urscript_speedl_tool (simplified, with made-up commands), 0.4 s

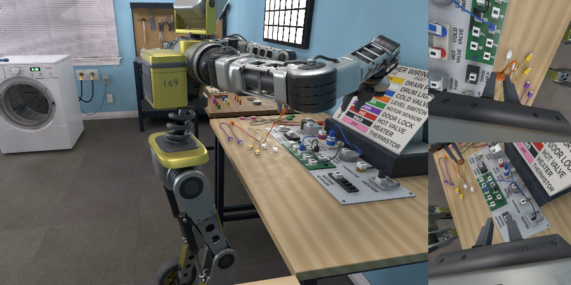R 407 241 856, 4 81 58, 100 0 -6, 28. L 286 350 1189, -1 99 -14, -98 -4 -21, 17. Base. Camera 515, 0 39 92, 100 0 0

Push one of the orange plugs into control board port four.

right: speedl(in_tool([0.000, 0.000, 0.000, 0.00, 0.00, 0.00]), a=5)
right: rq_move(190)
left: speedl(in_tool([0.243, -0.066, 0.090, 0.02, 0.79, 0.06]), a=5)
left: rq_move(254)
set_base([0.000, 0.000, 0.000])
